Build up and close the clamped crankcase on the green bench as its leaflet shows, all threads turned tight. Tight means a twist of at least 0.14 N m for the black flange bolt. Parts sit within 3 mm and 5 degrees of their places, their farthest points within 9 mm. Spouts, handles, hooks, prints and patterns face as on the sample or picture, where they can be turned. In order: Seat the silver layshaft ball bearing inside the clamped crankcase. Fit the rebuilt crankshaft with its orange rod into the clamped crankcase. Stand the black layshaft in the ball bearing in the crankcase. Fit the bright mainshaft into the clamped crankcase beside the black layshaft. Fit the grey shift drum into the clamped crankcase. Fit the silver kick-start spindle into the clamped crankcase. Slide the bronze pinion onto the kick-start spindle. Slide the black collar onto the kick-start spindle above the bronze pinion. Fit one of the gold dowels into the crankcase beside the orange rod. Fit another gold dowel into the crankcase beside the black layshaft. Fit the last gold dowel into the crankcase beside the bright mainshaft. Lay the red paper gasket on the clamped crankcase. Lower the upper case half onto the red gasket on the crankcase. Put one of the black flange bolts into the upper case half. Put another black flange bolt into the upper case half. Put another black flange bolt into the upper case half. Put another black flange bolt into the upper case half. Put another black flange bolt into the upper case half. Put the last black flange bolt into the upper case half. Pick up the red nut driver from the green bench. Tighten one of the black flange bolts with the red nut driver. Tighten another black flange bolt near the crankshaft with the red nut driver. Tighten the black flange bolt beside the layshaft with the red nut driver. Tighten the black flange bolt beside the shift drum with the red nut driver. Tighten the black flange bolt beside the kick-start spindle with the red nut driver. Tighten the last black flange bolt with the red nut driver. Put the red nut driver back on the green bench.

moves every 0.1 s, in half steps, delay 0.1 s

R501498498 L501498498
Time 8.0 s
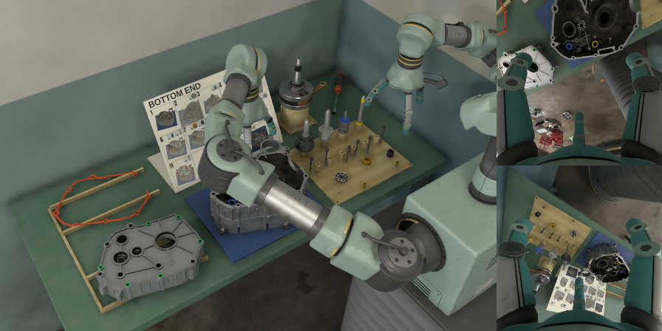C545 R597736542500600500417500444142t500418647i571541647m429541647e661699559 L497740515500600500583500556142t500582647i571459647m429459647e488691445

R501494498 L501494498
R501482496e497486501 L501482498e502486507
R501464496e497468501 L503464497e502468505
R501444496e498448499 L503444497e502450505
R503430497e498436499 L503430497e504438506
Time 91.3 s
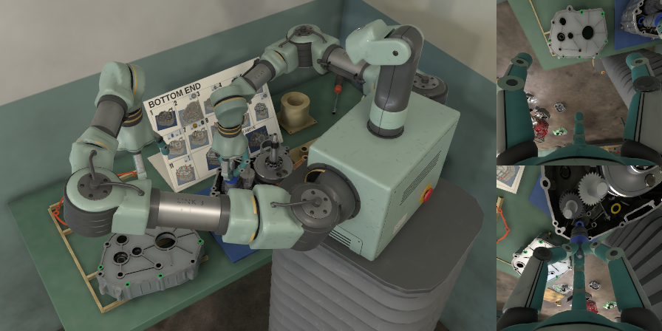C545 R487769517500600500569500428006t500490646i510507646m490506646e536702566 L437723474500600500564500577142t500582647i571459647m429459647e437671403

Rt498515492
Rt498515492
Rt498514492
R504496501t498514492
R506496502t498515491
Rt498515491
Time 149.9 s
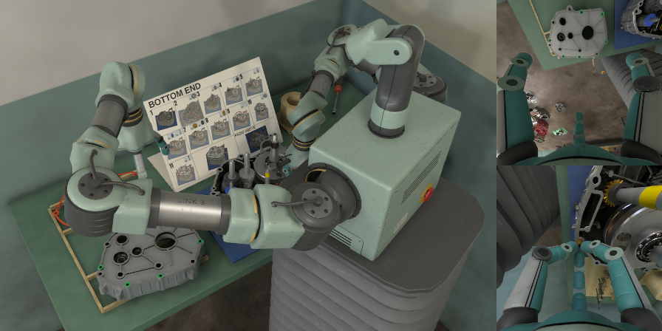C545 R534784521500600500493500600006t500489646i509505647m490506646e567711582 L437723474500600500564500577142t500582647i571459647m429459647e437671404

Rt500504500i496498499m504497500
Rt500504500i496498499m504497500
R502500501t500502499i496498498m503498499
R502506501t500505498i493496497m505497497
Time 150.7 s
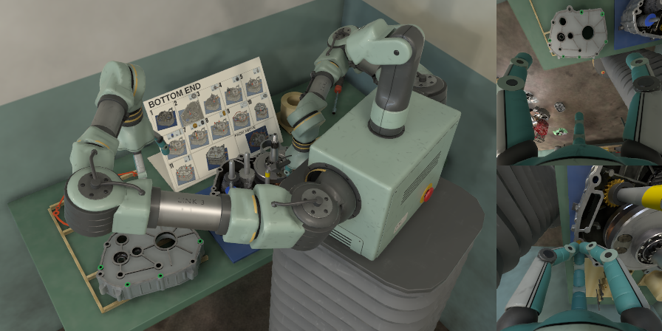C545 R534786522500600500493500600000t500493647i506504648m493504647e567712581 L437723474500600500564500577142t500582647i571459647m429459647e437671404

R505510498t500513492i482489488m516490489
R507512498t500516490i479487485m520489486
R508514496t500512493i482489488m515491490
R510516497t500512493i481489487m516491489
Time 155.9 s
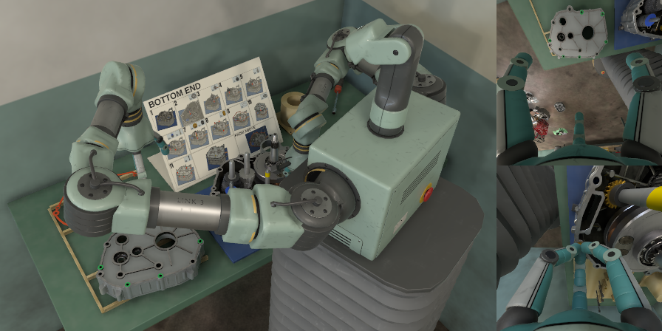C545 R534787521499600501493499600000t500495647i508506648m496505647e567713581 L437723474500600500564500577142t500582647i571459647m429459647e437671403

Rt500511494i485489490m513490491
Rt500512493i483489489m514490490
Rt500513493i483488489m515489490
R512504496t500514492i482488488m516488489
R513504494i481487487m516488488
R515504495t500515491i480487486m517487487
R515504493t500516491i479486485m518486486
Rt500517490i478485484m519486485
Rt500517489i477485483m520485484
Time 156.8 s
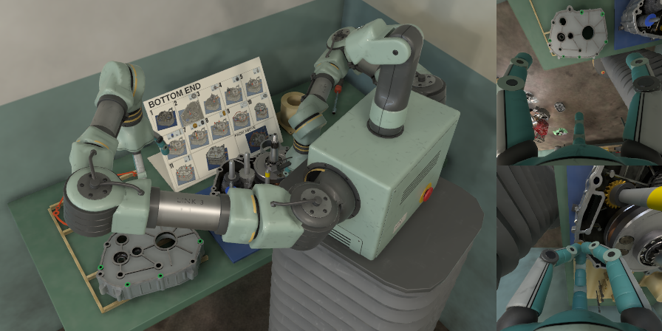C545 R534787521499600501493499600000t500496647i508506647m496506647e567713581 L437723474500600500564500577142t500582647i571459647m429459647e437671403

Rt500518489i476484482m521485483
Rt500519488i475484481m522484482
hold
Rt500520487i475484480m523483480
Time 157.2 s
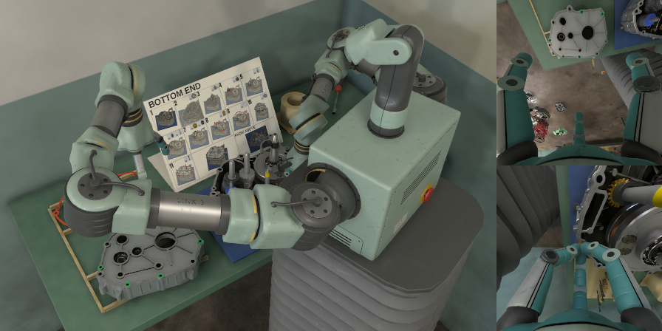C545 R535787521499600501493499600000t500496646i507505647m496505647e567713581 L437723474500600500564500577142t500582647i571459647m429459647e437671403

Ri474484479m524483479
R507500498t500521486i473483478m525483478
R504496499
R502492501t500514490i481487485m518487485
R499488502t500498497i496496495m502496495
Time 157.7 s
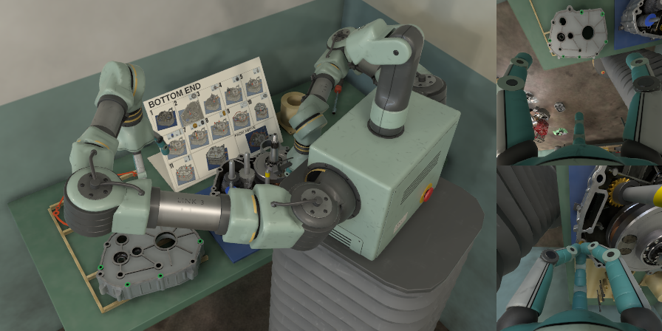C545 R535786521500600500493500600000t500496646i507505647m496505646e567713581 L437723474500600500564500577142t500582647i571459647m429459647e437671403

R497486503t500488500i507503500m491503500
R495484502t500488500i509504500m490505501
R497488503t500491501i507504501
hold
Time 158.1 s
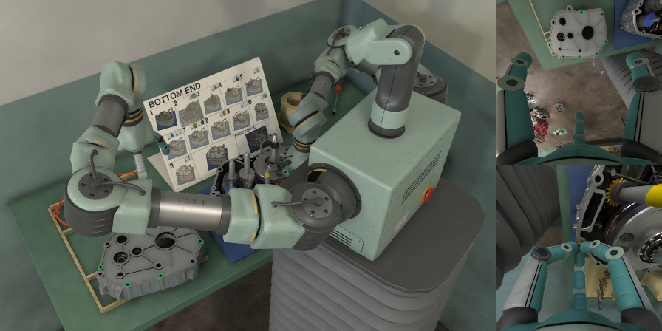C545 R535785521500600500493500600010t500486646i511506646m490507646e567712581 L437723474500600500564500577142t500582647i571459647m429459647e437671403

hold
hold
Rt500501500
Ri499500500m500499500
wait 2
Rt500504500i496498500m505497500
hold
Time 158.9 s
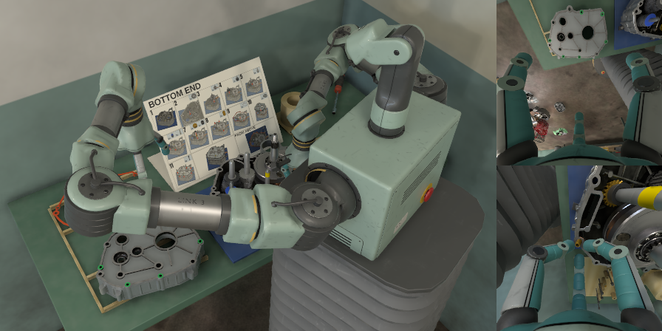C545 R534784521500600500493500600017t500483646i514508646m485508647e567711582 L437723474500600500564500577142t500582647i571459647m429459647e437671404

Rt500505500i496498500m505497499
Rt500505500i496498500m505497499
Rt500504500i496498500m505497500
Rt500505500i496498500
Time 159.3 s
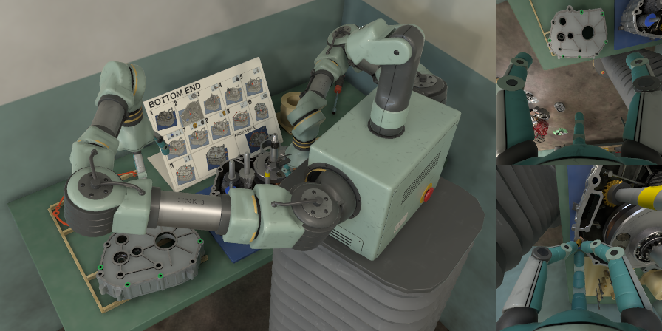C545 R534784521500600500493500600005t500490646i509505646m491505646e567711582 L437723474500600500564500577142t500582647i571459647m429459647e437671404

Rt500505500i496498500m504498500
Rt500505500i496498500
R503500499t500504498i495497497m506496497
R506506496t500505497i494496496m508495496
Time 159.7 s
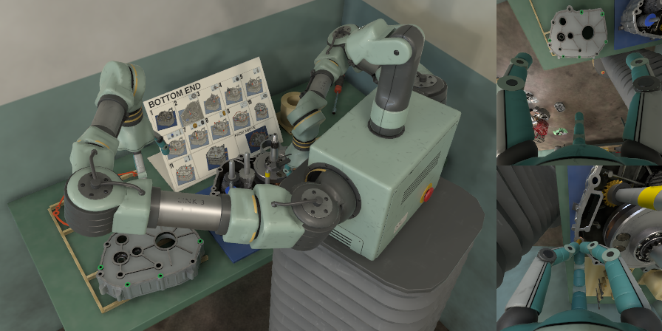C545 R534784521500600500493500600000t500493648i507505648m493504648e567711582 L437723474500600500564500577142t500582647i571459647m429459647e437671404

R506512496i494496496
R506514496i494496497
R505512498500498500500t500505498
R503510499500494500500
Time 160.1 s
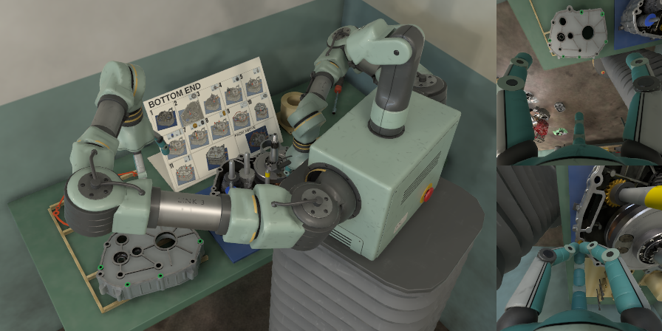C545 R534786521500600500493500600000t500493647i507504647m494504648e567712581 L437723474500600500564500577142t500582647i571459647m429459647e437671404

R502506501500486500500
R499504502500476500500
R499504502500472500500m505496497
R497502503500470500500t500507496i493495495m508494495
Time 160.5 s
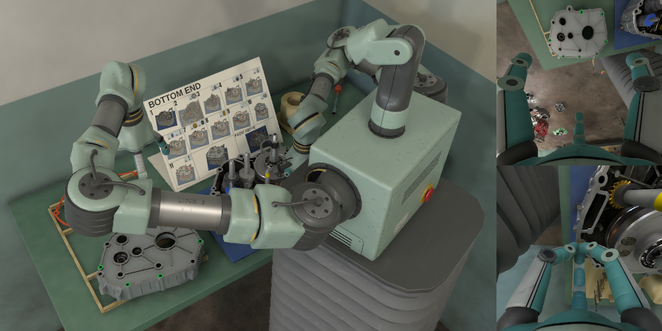C545 R535787521500600500487500599000t500493647i506504647m495503647e567712581 L437723474500600500564500577142t500582647i571459647m429459647e437671404

R497502501500476500500
R499502502i493496496m510494494
Rt500507497m510494495
hold
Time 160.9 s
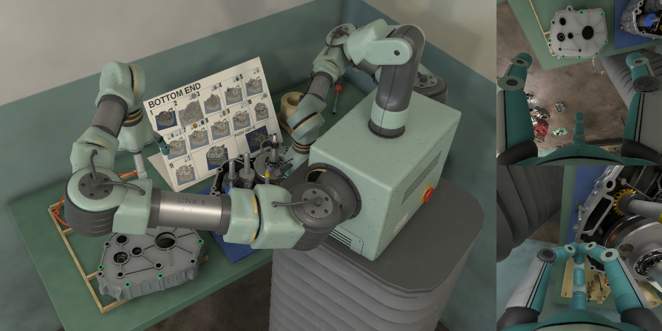C545 R534787522501600500473500596000t500493647i505501646m494503647e566710581 L437723474500600500564500577142t500582647i571459647m429459647e437671404

hold
Rt500508496i492497496m510493493
Rt500507497i493498497m509494494
hold
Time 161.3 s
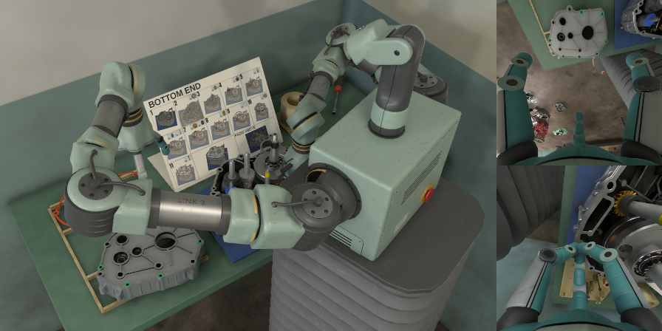C545 R534787522500600500473500596000t500494647i505501646m494504648e566710581 L437723474500600500564500577142t500582647i571459647m429459647e437671404

R502506501m510493494
hold
R504506501i493498496
Rt500507496i492497495m511492493
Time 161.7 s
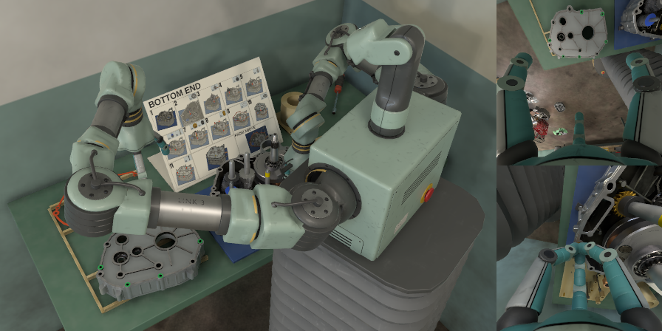C545 R534787521500600500472500596000t500494647i505501646m495505648e566710581 L437723474500600500564500577142t500582647i571459647m429459647e437671404

R504506501500500500500t500508496i491496495m512492493
Rt500507497i493498497m509493495
hold
hold
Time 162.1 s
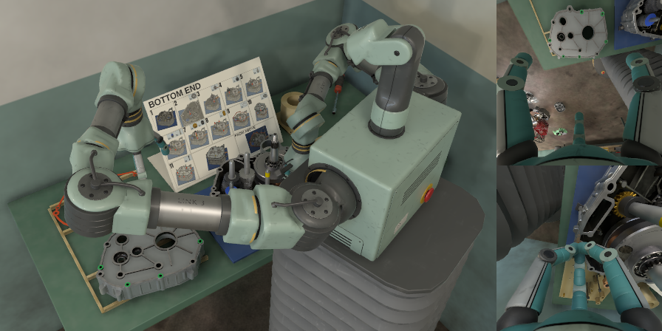C545 R534787521500600500472500596000t500494647i505500646m495504648e566710581 L437723473500600500564500577142t500582647i571459647m429459647e437671404

R505508504t500507496i493498496m509494494
R507510505i492497495m510493493
Rt500508495i491497494m511493492
Rt500510495i490496494m512492492
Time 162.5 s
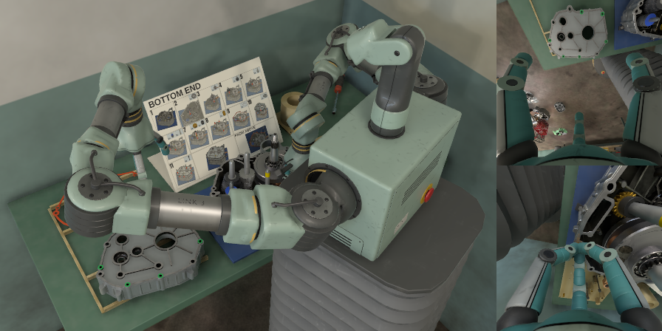C545 R534787521500600500472500596000t500494647i505500646m495503647e566710581 L437723473500600500564500577142t500582647i571459647m429459647e437671404

Ri489496493m513492491
Rt500511494i487495492m514491490
Rt500512494m515490490
Rt500513493i485494491m517490489
Rt500514492i484494490m518489488
R507512505t500515492i483493489m519489487
R509514505t500515491i482493488m520488486
Rt500516490i481492487m520488484
Rt500517490i480491486m521487484
Rt500518489i479491485m522487482
Rt500519489i478490484m523486482
Rt500520488i477490483m524486481
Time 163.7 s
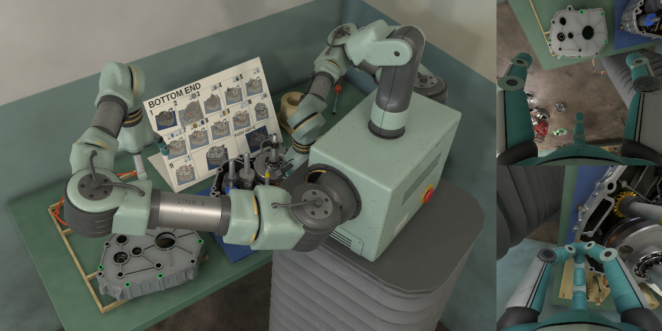C545 R534787522500600499472501596000t500493647i505500646m496503647e567710582 L437723473500600500564500577142t500582647i571459647m429459647e437671404

Ri476489482m525485479
R509514505t500521487i476489481
R509516505t500522486i475488480m527484477
R511518506i474488479m527484476
Rt500523485i473487478m528483475
Rt500524484i472487477m529483474
Rt500525484i471486476m530482473
Rt500526483i471486475m531482472
Rt500526482i470486474m531482471
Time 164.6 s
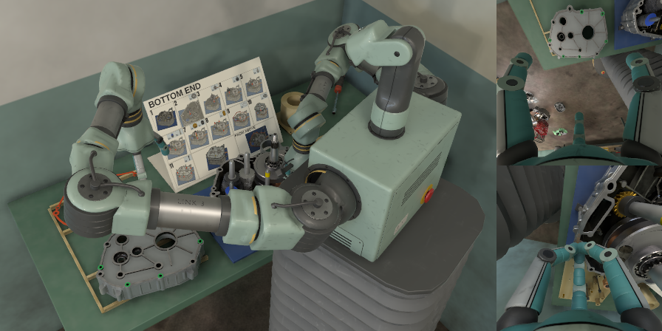C545 R534787522499600499472501596000t500493647i505500646m496503647e567710582 L437723473500600500564500577142t500582647i571459647m429459647e437671404

Rt500527482i469485473m532481470
R510520508
hold
R507518509
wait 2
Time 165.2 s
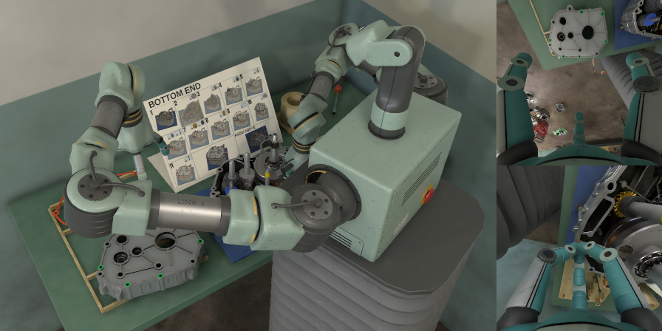C545 R534787522499600499472501596000t500493647i505500646m496503647e568710582 L437723473500600500564500577142t500582647i571459647m429459647e437671404

hold
hold
R507518511
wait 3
R505520510
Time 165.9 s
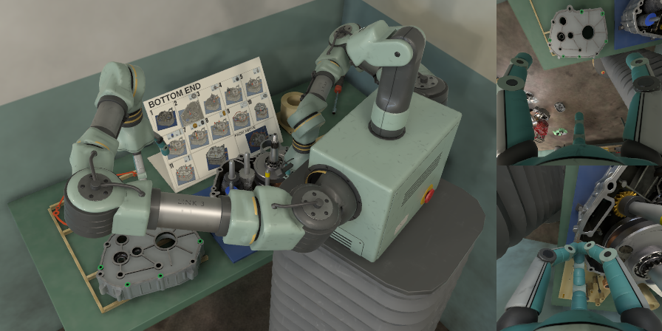C545 R534787522499600499472501596000t500493647i505500646m496502647e568710582 L437723473500600500564500577142t500582647i571459647m429459647e437671404

R504520512
hold
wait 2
R502518513
hold
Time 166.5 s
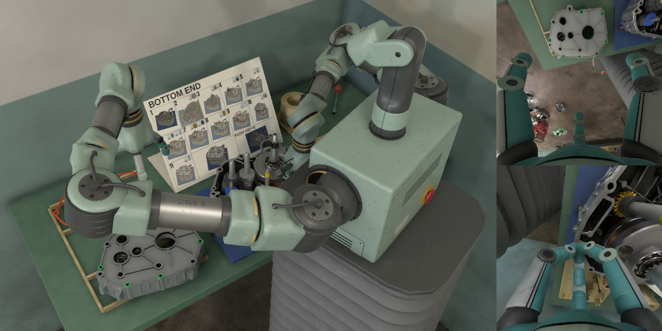C545 R534787522500600498472502596000t500493647i505500646m496502647e568710582 L437723473500600500564500577142t500582647i571459647m429459647e437671404

hold
hold
R503514510
R502510507
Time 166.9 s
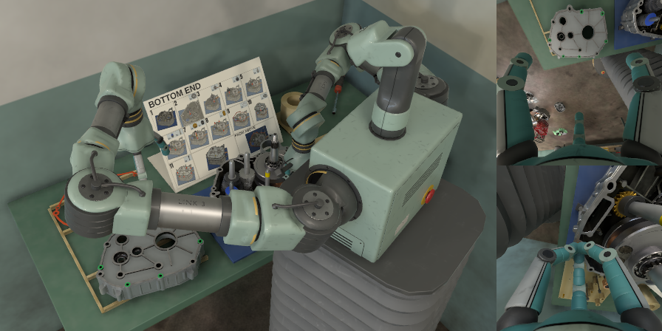C545 R534787522500600498472502596000t500493647i505499646m496502647e568710582 L437723473500600500564500577142t500582647i571459647m429459647e437671404

R503504503
R502498501t500527481i470486473m531482470
R503492499t500519487i478491482m523487480
R503486499t500504495i495500494m505497493
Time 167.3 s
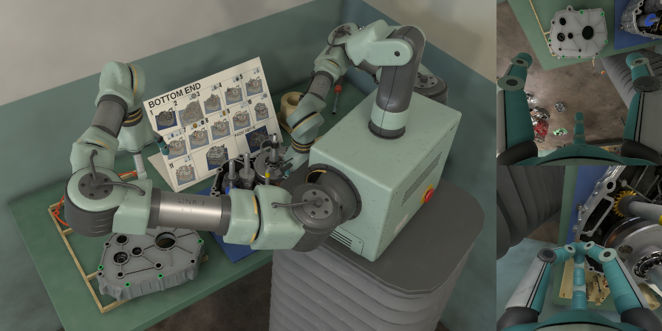C545 R534787522501600499472501596000t500493647i505500646m496502647e567710582 L437723474500600500564500577142t500582647i571459647m429459647e437671404

R505480498t500492499i508508500m491505499
R506478496t500491501i509508502m489506501
R506482496
hold
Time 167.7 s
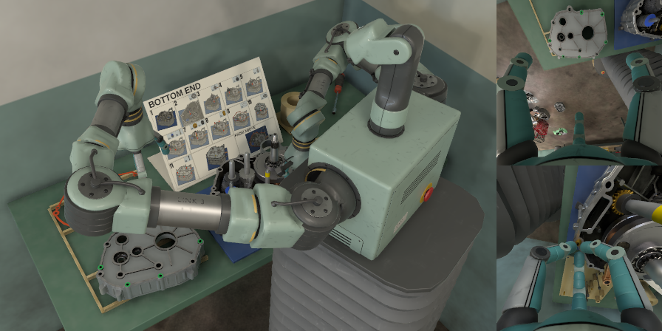C545 R534784522500600500472500596013t500485647i512507646m488507646e566708582 L437723474500600500564500577142t500582647i571459647m429459647e437671404

hold
Rt500499500
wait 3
R503506499
R503516499
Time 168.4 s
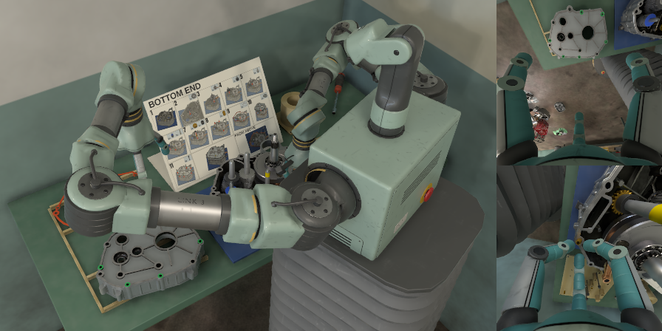C545 R534784522500600500472500596017t500483647i514508647m486508647e566708582 L437723474500600500564500577142t500582647i571459647m429459647e437671403

R503524499
R502526501
R501520503
R501512504
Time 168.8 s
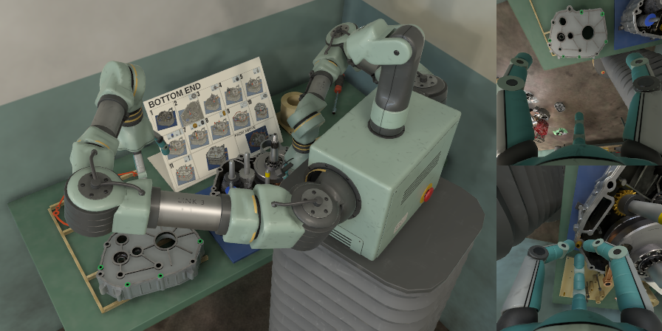C545 R534787522500600500473500596017t500483647i514508647m486508647e566710581 L437723474500600500564500577142t500582647i571459647m429459647e437671403

R500504506
R500500506
hold
hold
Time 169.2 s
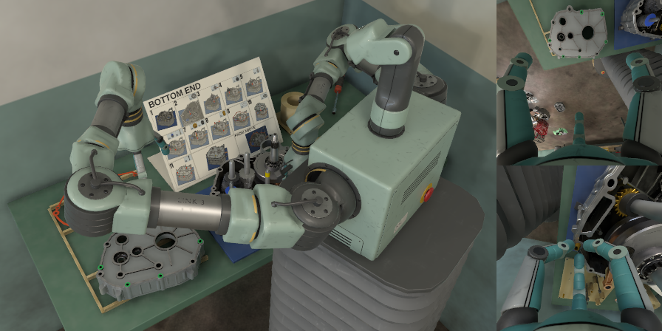C545 R534789522500600500472500596017t500483647i514508647m486508647e566711581 L437723474500600500564500577142t500582647i571459647m429459647e437671403

R501498503t500501499
Rt500502499
hold
hold
Rt500503499
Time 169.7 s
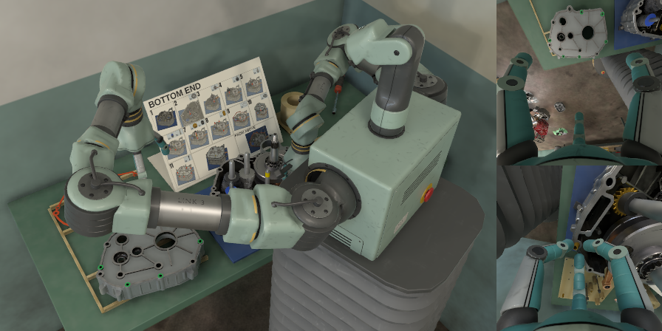C545 R534789523500600500472500596018t500482647i514508647m486508647e567711582 L437723474500600500564500577142t500582647i571459647m429459647e437671404

hold
Rt500504498
hold
hold
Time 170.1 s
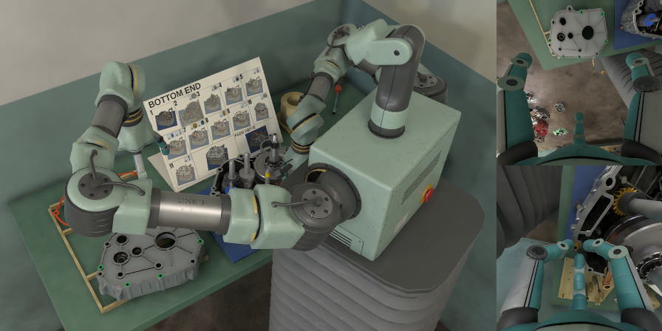C545 R534789523500600500472500596017t500483647i514508647m486508647e567711582 L437723474500600500564500577142t500582647i571459647m429459647e437671404

R501498503
Rt500504499
hold
R501498503
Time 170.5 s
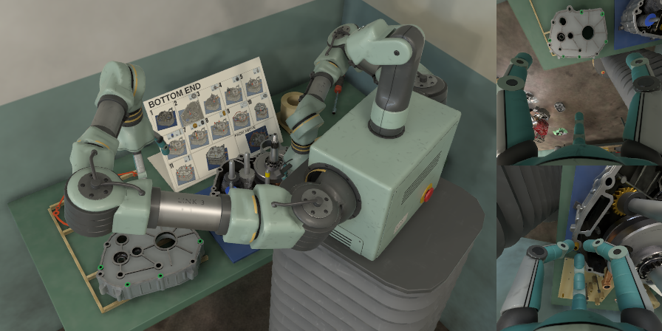C545 R534789523500600500472500596017t500483646i514508647m486508647e567711582 L437723474500600500564500577142t500582647i571459647m429459647e437671404

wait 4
Rt500502499
hold
hold
R503498497
R505494493
R505488491
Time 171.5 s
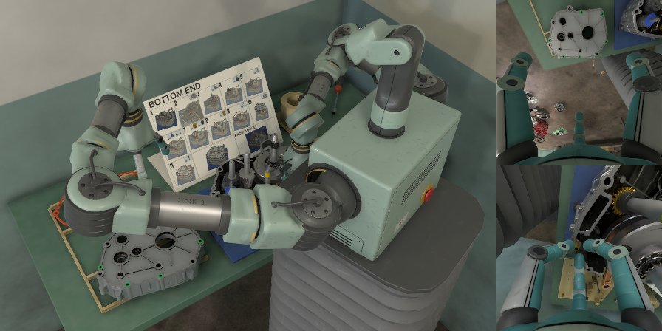C545 R534788523500600500473500596016t500484646i514508647m486508647e567710582 L437723474500600500564500577142t500582647i571459647m429459647e437671404

R505482491
R505480491t500499500
R505480493t500498501
hold
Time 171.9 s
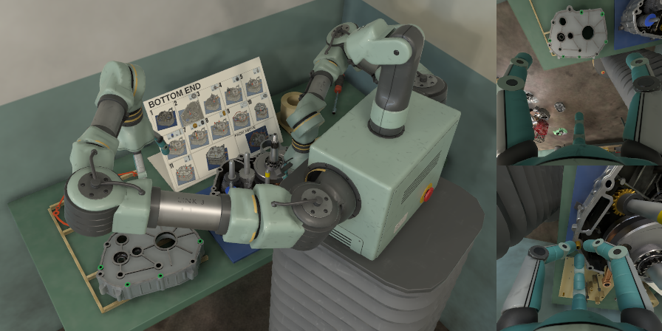C545 R534786522500600500473500596016t500485646i514508647m486508647e566709582 L437723474500600500564500577142t500582647i571459647m429459647e437671404

R503490497
hold
hold
hold
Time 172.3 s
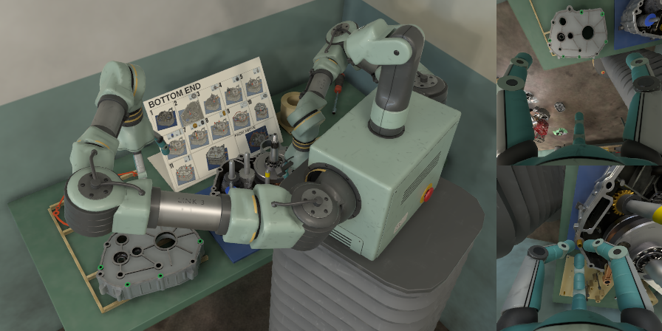C545 R534785522500600500472500596017t500484647i514508647m486508647e566709582 L437723474500600500564500577142t500582647i571459647m429459647e437671404

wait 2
Rt500505500i495498500m504497500
hold
Rt500505500i495497500m505497500
Rt500505500i495497500m505497500
Rt500505500i495497500m505497500
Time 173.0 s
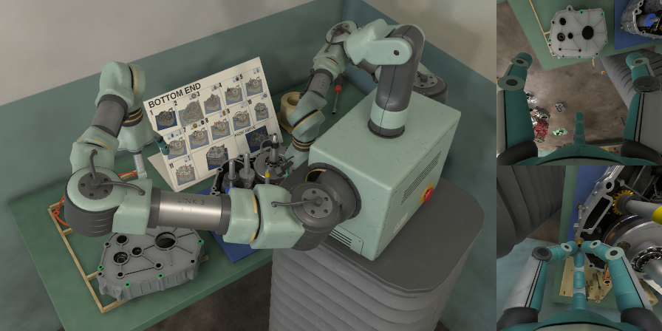C545 R534785522500600500472500596008t500489647i510506647m489506647e566709582 L437723474500600500564500577142t500582647i571459647m429459647e437671403

Rt500505500i495497500m505497500
R503500499t500503499i496497498m504498498
R502504501t500506497i493496496m507496496
R501508503t500505497
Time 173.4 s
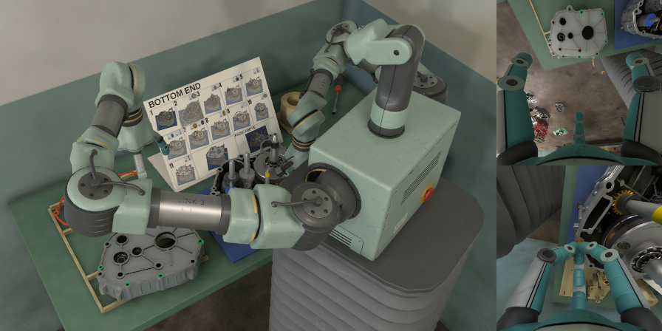C545 R534785522500600500472500596000t500492647i506504648m493504647e566709582 L437723474500600500564500577142t500582647i571459647m429459647e437671404

R501510503t500505498
R502508501
R503506499
R504504499
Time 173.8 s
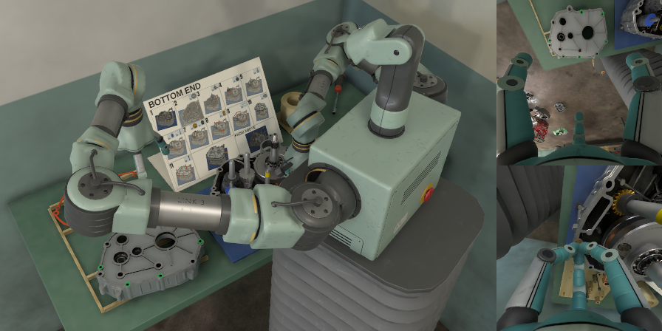C545 R534786522500600500472500596000t500493647i506504647m493504647e566710582 L437723474500600500564500577142t500582647i571459647m429459647e437671404

hold
R504502499t500514492i483490488m517490488
R505504498t500522485i472484477m528484477
Rt500526481i468481470m532482470
R505506498m532482471
R506506496t500525483
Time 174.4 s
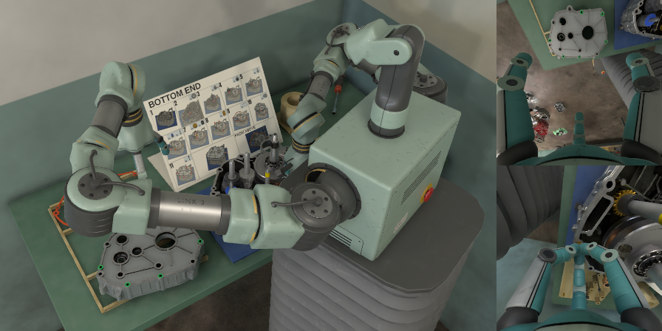C545 R534787522500600500472500596000t500495646i505504646m494503646e566710582 L437723474500600500564500577142t500582647i571459647m429459647e437671404

R506508496i469481471
R506510496
hold
R505510498
Rm531482472
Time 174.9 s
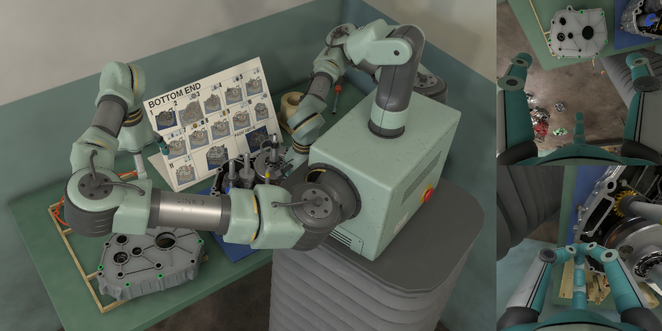C545 R534787522500600500472500596000t500495646i505504646m495503646e566710581 L437723474500600500564500577142t500582647i571459647m429459647e437671404

hold
hold
R504502499
R505496498t500524483i469481472
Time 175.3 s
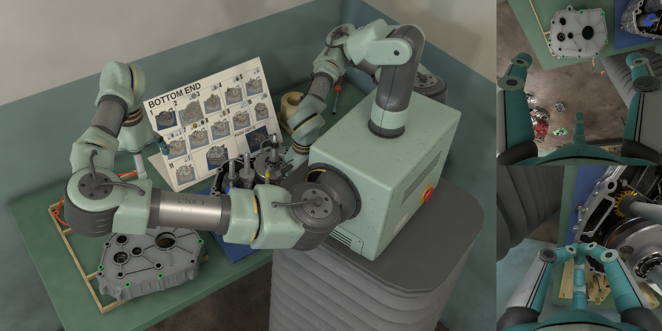C545 R534788522500600500472500596000t500495646i505504646m495503646e566711581 L437723474500600500564500577142t500582647i571459647m429459647e437671404

R503488497t500516489i477486481m523486481
R503480497t500501497i494496494m506496494
R503474499t500490501i508503500m493504500
R503474499t500490501i509505501m492505501
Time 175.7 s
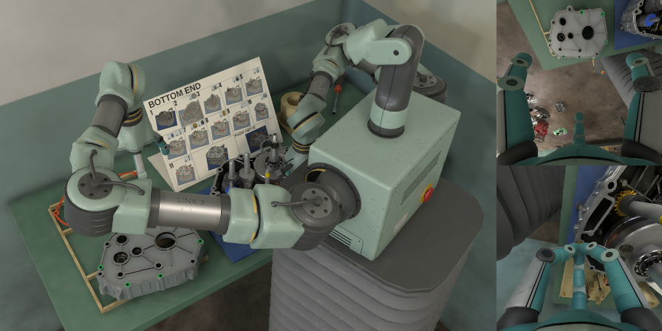C545 R534786521500600500472500596000t500491645i507504645m493503645e565709581 L437723474500600500564500577142t500582647i571459647m429459647e437671404

Rm493505501
R500488500
Ri502501500
hold
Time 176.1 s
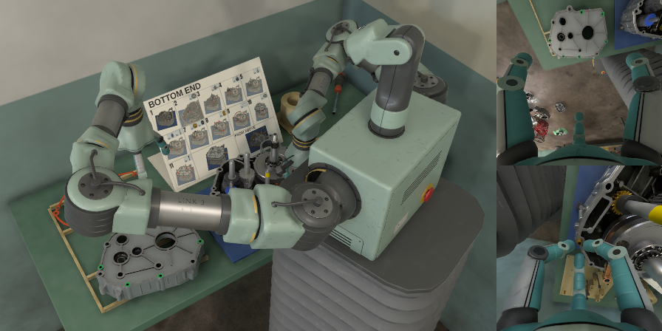C545 R534784521500600500472500596016t500484647i514508647m486508646e565708582 L437723474500600500564500577142t500582647i571459647m429459647e437671403

hold
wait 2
R504486501
R507478509500502500500
R517476540500512500500
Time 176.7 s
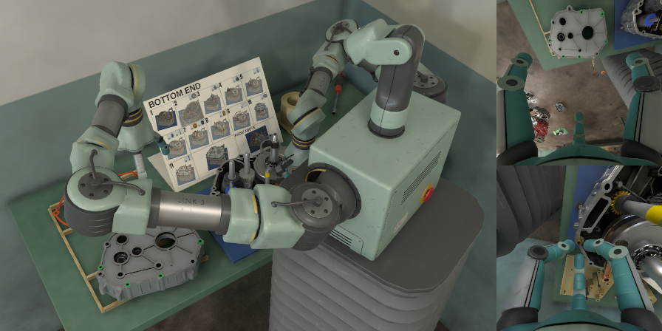C545 R534782522500600500473500596017t500483647i514508647m486508646e566707582 L437723474500600500564500577142t500582647i571459647m429459647e437671403

R530484577500522500500
R543494609500534500500
R554502626499538502500
R571512628500542500500
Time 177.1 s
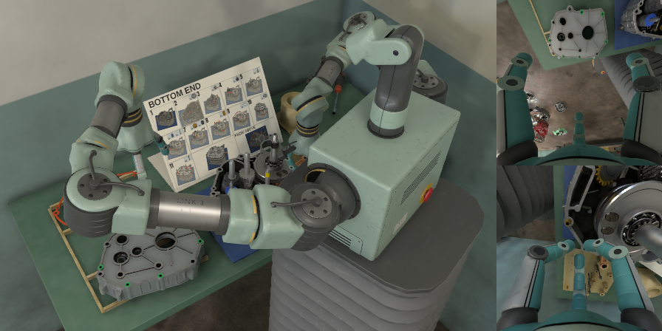C545 R539781536500600500487500599017t500483647i514508647m486508646e584703587 L437723474500600500564500577142t500582647i571459647m429459647e437671403

R583520622502544501500m499500500
R599528608502546501500
R611534593502546501500
R623538579500546500500
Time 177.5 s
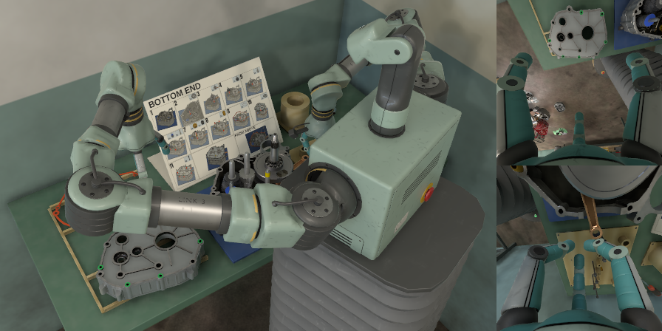C545 R553785554500600500511500599018t500483647i514508647m485508646e611702586 L437723474500600500564500577142t500582647i571459647m429459647e437671403

R629542568500544500500
R633544561500542500500
R635542556503542499500
R637540552503542499500
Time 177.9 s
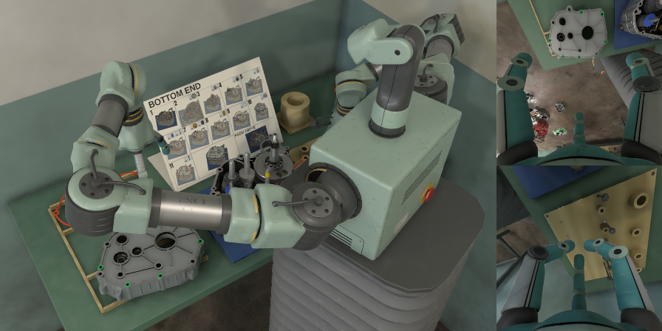C545 R570791563500600499531501595018t500483647i514508647m485508646e629701581 L437723474500600500564500577142t500582647i571459647m429459647e437671404

R638538548503542499500t500499500
R639536544500542500500
R641534540500542500500
R641536539500542500500
